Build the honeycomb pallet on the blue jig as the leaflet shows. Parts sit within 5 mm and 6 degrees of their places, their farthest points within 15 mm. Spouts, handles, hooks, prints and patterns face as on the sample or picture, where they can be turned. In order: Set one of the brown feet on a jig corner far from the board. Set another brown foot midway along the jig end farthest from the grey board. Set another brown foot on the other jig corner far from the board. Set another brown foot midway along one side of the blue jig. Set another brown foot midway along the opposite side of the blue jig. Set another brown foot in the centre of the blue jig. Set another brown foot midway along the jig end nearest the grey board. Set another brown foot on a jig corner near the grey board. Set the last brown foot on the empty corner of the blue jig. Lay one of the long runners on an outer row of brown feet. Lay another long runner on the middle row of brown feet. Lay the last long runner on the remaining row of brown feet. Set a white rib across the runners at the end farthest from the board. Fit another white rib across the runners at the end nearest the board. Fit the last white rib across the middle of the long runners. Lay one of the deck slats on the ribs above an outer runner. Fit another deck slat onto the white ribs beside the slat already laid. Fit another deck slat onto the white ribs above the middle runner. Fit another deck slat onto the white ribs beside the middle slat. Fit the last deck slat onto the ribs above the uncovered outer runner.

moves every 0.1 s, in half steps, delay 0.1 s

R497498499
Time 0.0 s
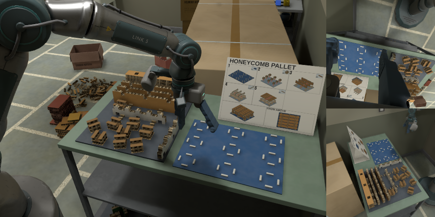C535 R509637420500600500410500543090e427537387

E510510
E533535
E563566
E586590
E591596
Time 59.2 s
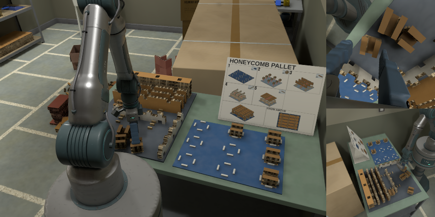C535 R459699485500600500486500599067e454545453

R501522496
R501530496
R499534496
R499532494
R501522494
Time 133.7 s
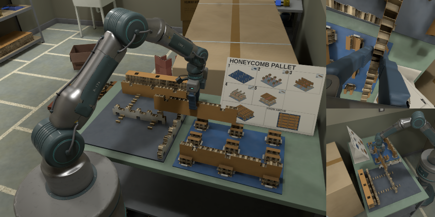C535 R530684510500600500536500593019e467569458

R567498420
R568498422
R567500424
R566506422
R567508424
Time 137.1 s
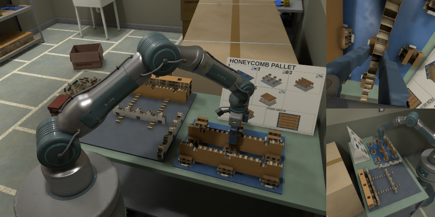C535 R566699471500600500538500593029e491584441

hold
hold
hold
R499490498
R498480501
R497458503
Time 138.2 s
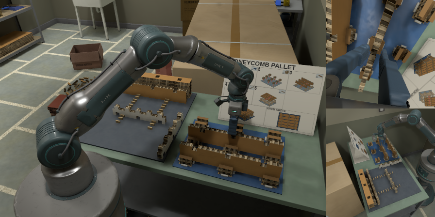C535 R563686474500600501529499596029e486577441

R461498542498462500500
R460498541500462500500
R459498542500462500500
R459498543498464500500
R459498544498464500500
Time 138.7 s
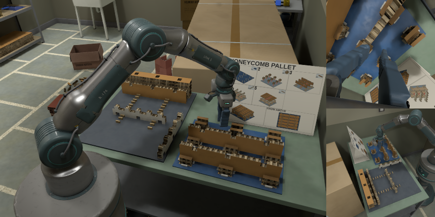C535 R553686486500600499494501600029e481574447

R460498543500462500500
R459498543500462500500
R459498543498462499500
R459498543498462499500
R459498543500462500500
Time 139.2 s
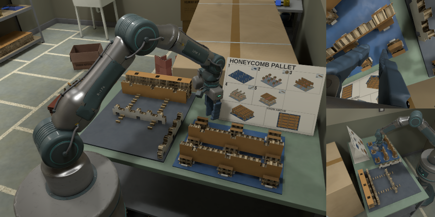C535 R543686498502600497460503591029e475572453

R460498542500462500500
R460498541500464500500
R461498543498464499500
R461498543498462499500
R461498543500462500500
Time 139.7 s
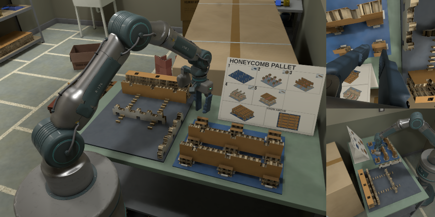C535 R533686510503600497430504572029e470571459

R459498541500462500500
R458498544500462497500
R459498544501462497500
R460498543500462500500
R460498543500464500500
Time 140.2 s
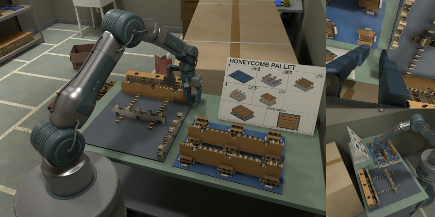C535 R522687522506600498409506542029e464571465

R461498543499464498500
R461498543499462498500
R459498544500462500500
R460500542502462500500
R461498541502462498500
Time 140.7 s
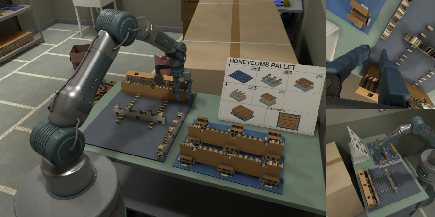C535 R512687535507600499401507508029e458572471

R460498542500462498500
R459498545500462498500
R459498545502462498500
R460498543502464498500
R460498543501464498500
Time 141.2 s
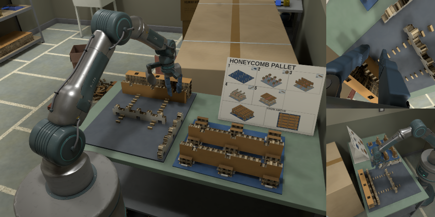C535 R502687546508600501404508475029e453574476

R458498544501462498500
R461498544503462499500
R460498544503462499500
R460498543501462498500
R459498544501462498500
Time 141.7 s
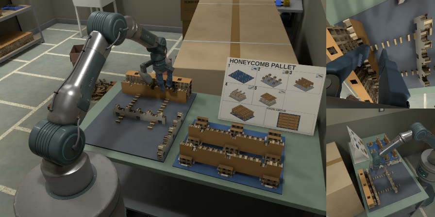C535 R492688558509599505418510443029e448576481

R459500544503462500500
R459498544503464500500
R460498542502464499500
R460498540502464499500
R464498537502466499500
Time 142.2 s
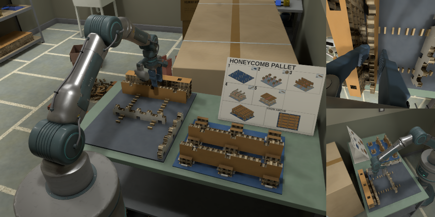C535 R481688571507599509446511416029e444581487

R473498529503474501500
R482498517501484502500
R492496506500492500500
R496498500
hold
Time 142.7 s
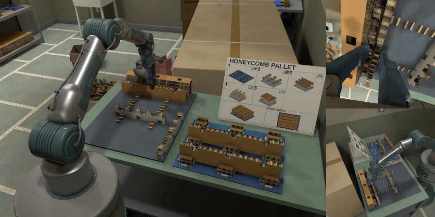C535 R474688578505599511465512407029e441584490

hold
R499504498
R499512498
R499526498
R499538498
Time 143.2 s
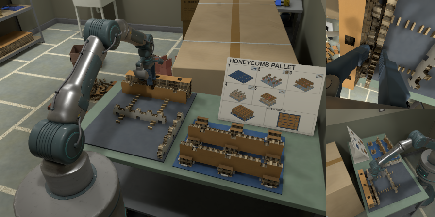C535 R474690578505599511465512407029e441585490

R498542501
R498536501
R500524500
R500512500502500499500
hold
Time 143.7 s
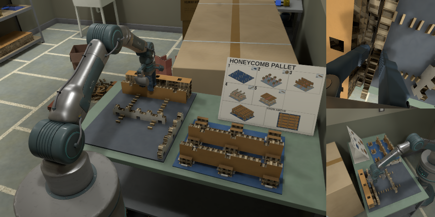C535 R475700579505599511465512407029e442590493

hold
hold
R499498498500500500485
hold
hold
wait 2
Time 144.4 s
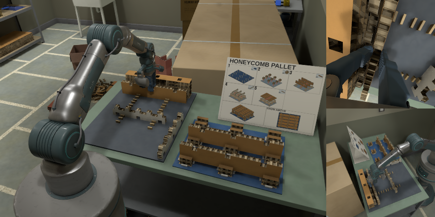C535 R475700579505599511465512407021e443590493

hold
hold
R497496497500500500490
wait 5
R499490498
R500478500
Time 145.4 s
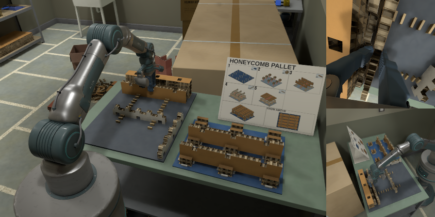C535 R474700579505599511465512407019e442590493

R500452500
R501432497
R510422488
R524426474
R546442457498500501500
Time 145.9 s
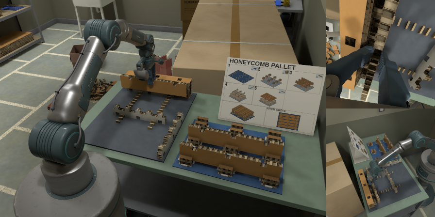C535 R476688578505599511465512407019e442584490

R564458444
R572468436496502501500
R574472431
R576474430496500501500
R576474430
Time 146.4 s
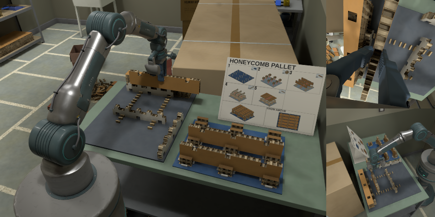C535 R492677564504599510464510407019e449575480

R575480433496500500500
R575488433
R575498433497502499500
R576506430498502501500
R576512430496500501500
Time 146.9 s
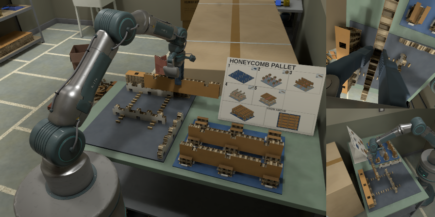C535 R514673545503600507464508407019e458572471

R576512432
R576512432497502499500
R576512430497502499500
R575512430496500500500
R576512431
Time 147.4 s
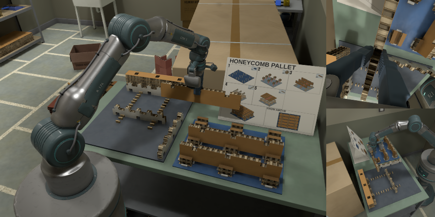C535 R535677527502600505463505407019e470576464

R576512431497502499500
R576512430497502499500
R576514431497500499500
R574516432496500501500
R573518434
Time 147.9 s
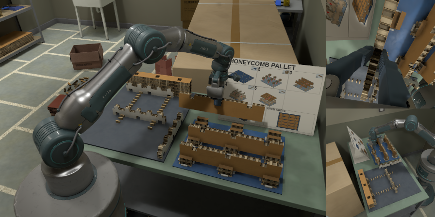C535 R554681510501600502463503407019e482583457

R566520439497502499500
R548522453
R531522470
R514516486
R502510495
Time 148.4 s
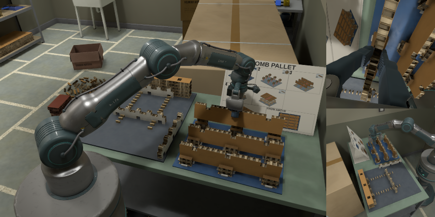C535 R572688495500600500462501407019e492594452

R497502499
hold
hold
hold
R497496499502500499500
R497496499506500498500
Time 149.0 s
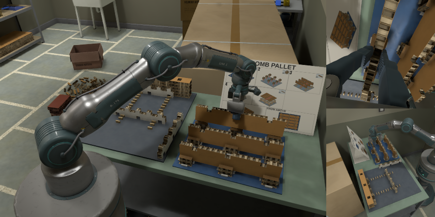C535 R573690494501600500462501407019e493595452

R497498499511500495500
R497498499513500495500
R499498498511500495500
R499496498507500497500
R497498499504500498500
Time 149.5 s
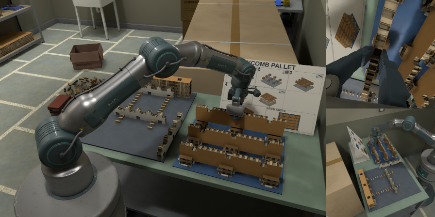C535 R573690495504600509462510408019e492590449

hold
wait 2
R497498499
R497502499
R497512499
R497518499
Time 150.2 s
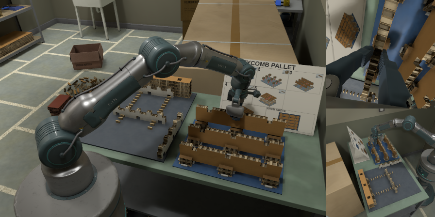C535 R573691495505599510463511408019e492590449

R497522497
R497522497
R497522499
R497516499
R497508499
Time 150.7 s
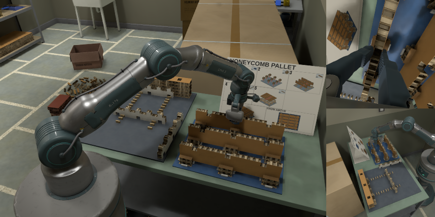C535 R573697494505599510463511408019e493593449

hold
hold
R497502499
R497496499500500500510
R497496499502500499509
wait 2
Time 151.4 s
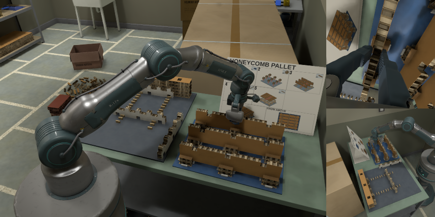C535 R573697495505599510463511408028e493593449

hold
hold
hold
R497490497
R496482495
R494468496
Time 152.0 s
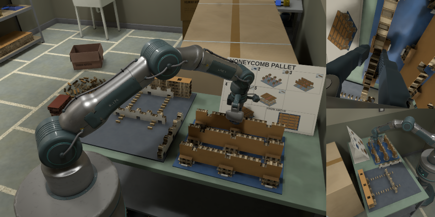C535 R573696494505599511463512408028e493592449

R488456498
R470454506498500501500
R447460513
R423478523498500501500
R406492528496500502500
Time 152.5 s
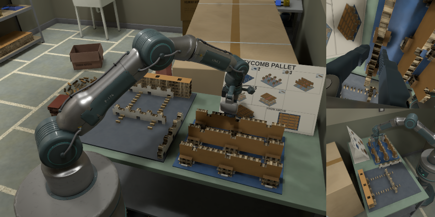C535 R565686496505599510462511408028e487583449

R396500530
R394500531496498502500
R393500529
R394502530497500503500
R393504530497500503500
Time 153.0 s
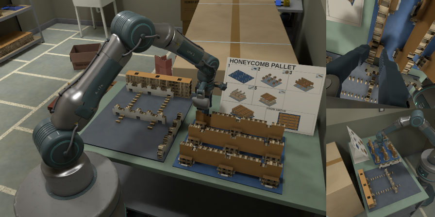C535 R540687504504600508463509407028e473570453

R394506532496498501500
R394508532496498501500
R396508531
R396508530497500503500
R396508530
